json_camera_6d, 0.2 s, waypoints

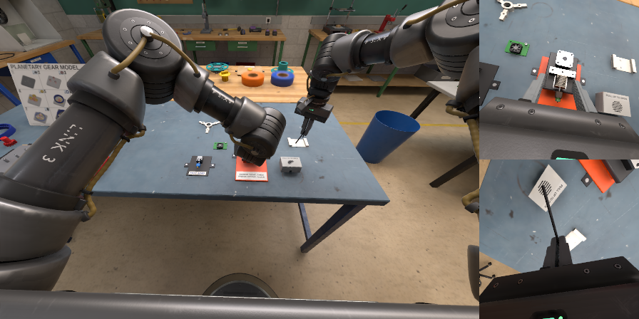R 258 -111 632, 0 67 74, -80 -45 40, 3. L 41 -39 615, 2 -6 100, 100 3 -2, 54. Base. Head 1 48. Camera 522, 0 -68 -74
{"right": {"position": [0.258, -0.111, 0.632], "rotation": [-0.600, 0.591, -0.539, -0.800, -0.445, 0.403], "gripper": 0.003}, "left": {"position": [0.041, -0.039, 0.615], "rotation": [0.030, -0.998, -0.057, 0.999, 0.031, -0.023], "gripper": 0.054}, "base": [0.000, 0.000, 0.000], "head": [0.026, 0.829]}

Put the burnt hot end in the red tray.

{"right": {"position": [0.257, -0.111, 0.632], "rotation": [-0.595, 0.593, -0.543, -0.804, -0.441, 0.400], "gripper": 0.000}, "left": {"position": [0.050, -0.034, 0.613], "rotation": [0.028, -0.998, -0.061, 0.999, 0.030, -0.028], "gripper": 0.057}, "base": [0.001, 0.000, 0.000], "head": [0.026, 0.829]}
